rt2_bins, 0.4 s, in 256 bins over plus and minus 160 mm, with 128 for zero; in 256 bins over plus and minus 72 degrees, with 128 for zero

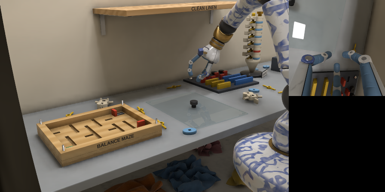R 546 -9 80, 34 35 -87, 92 -31 24, 33, tips 0 -24 146, 21 13 146, -21 12 146. Base. Camera -445 884 433, 80 -50 -32, -54 -84 -3

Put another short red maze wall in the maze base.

0 164 49 122 136 129 162 197 128 128 128 128 128 128 128 128 128 128 128 128
